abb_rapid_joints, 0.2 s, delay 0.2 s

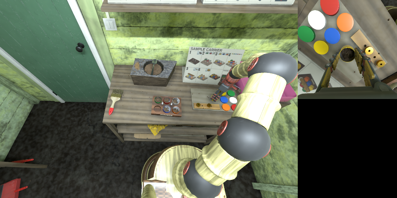R joints 30 31 33 76 0 41 -78, 583 -322 863, 0 0 -100, -74 68 0, 54. Torso joints 244. Base. Head 2 60. Camera 47 189 1719, 50 2 -87, 3 -100 0
MoveAbsJ [30.4,30.7,32.8,75.8,0.5,40.5,-78.2], vmax, fine, tool0;
g_MoveTo 53.5;
Set_torso [243.6];
Set_base [0.0,0.0,0.0];
Set_head [1.7,59.6];

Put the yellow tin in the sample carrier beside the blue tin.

MoveAbsJ [26.6,21.5,34.7,84.2,0.0,39.4,-82.2], vmax, fine, tool0;
g_MoveTo 39.7;
